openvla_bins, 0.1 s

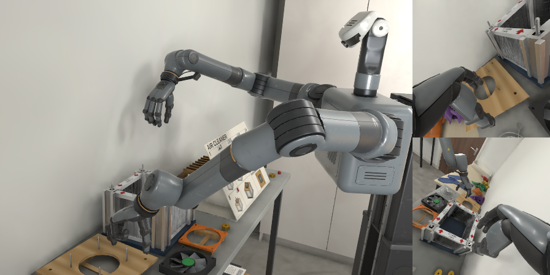R -153 -59 1347, -6 95 30, -51 23 -83, 35, tips 17 21 124, 26 73 125, 6 72 125, -15 72 121. L -199 279 1030, -5 95 29, 89 17 -42, 78, tips 17 1 124, 28 -94 125, 6 -94 124, -13 -40 67. Base. Camera 697, 6 -95 -29

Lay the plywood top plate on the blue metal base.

128 128 128 128 128 128 92 128 128 128 128 128 128 128 128 128 128 128 128 123 140 129 128 130 128 207 128 128 128 128 128 128 128 128 128 128 128 128 128 128 128
